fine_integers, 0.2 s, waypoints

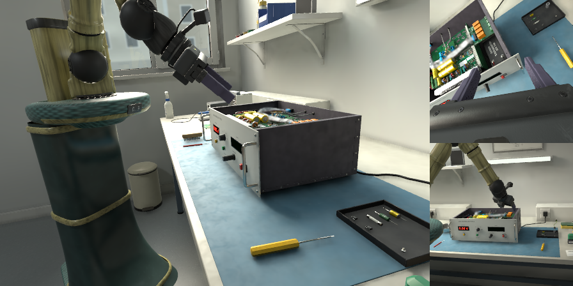R 589 -39 263, 56 46 -68, 50 -85 -17, 81. Camera 855 -537 307, -51 82 -27, 86 51 -8
58864,-3937,26295,-25316,-5864,-10100,8139

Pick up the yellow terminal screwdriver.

62914,-7315,24568,-26157,-7080,-8747,7139
